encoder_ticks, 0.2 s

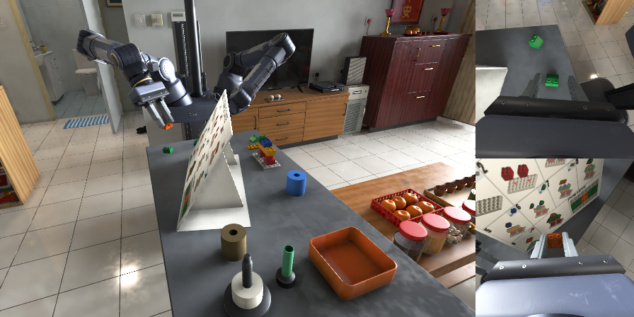R joints 50 49 67 79 127 -55 -21, 623 -287 201, 45 32 -83, 59 -81 1, 31. L joints 9 68 36 97 -5 31 88, 406 -114 53, -24 -73 -64, -95 32 0, 54. Torso joints 477. Base. Camera 1443 -394 483, -81 35 -47, 40 91 -2
2613,2608,2811,2951,3488,1427,1812,31,2150,2817,2452,3150,1989,2403,3051,54,477,0,0,2048

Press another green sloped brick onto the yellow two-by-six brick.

2613,2608,2811,2951,3488,1427,1812,0,2150,2816,2452,3151,1990,2402,3052,54,477,0,0,2048
